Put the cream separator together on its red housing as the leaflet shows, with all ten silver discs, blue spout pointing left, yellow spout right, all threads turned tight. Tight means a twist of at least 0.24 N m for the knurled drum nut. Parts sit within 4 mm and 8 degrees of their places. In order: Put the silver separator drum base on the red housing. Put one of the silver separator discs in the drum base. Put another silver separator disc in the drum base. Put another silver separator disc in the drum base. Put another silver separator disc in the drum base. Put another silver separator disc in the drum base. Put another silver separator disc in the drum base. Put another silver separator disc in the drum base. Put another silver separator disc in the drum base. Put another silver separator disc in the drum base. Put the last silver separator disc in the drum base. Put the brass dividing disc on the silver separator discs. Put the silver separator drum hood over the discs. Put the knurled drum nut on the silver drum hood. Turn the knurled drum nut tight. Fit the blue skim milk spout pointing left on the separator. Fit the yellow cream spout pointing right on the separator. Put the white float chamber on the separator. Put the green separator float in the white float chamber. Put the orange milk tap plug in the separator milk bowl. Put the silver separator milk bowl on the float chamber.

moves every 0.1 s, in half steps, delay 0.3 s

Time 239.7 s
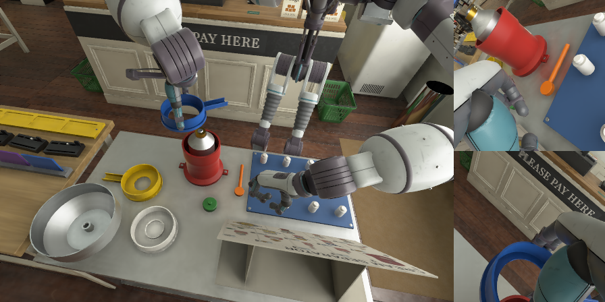C551 R472610381499600499504501600119t522484651i530634652m506631655e428520445 L532657327483596480578500437016t524467633i526417635m508446593e665574342

R526534487498544496500
R513552495498526496500
R505562496
R503564500
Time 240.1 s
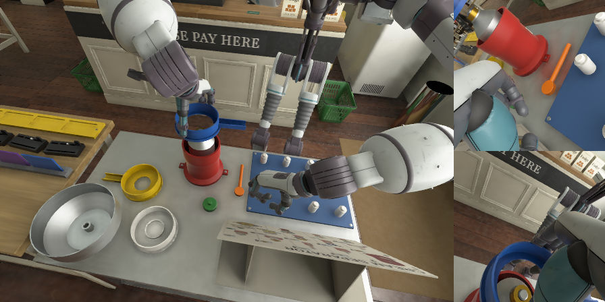C551 R481617376499600500548500588119t522484651i530634652m506631655e428526443 L532657327483596480578500437016t524467633i526417635m508446593e665574342

R501550498
R501528498
R502512501500500500500
hold
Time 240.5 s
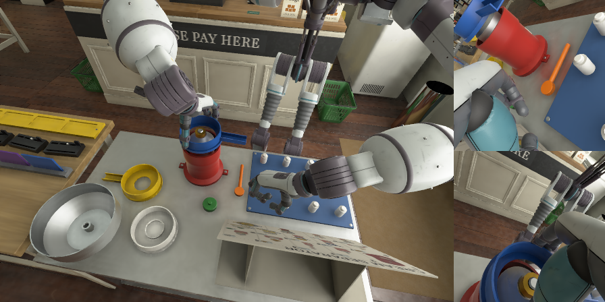C551 R482629376500600499550500587119t522484651i530634652m506631655e428532442 L532657327483596480578500437016t524467633i526417635m508446593e665574342

hold
hold
R498502499
R498506496503498502500
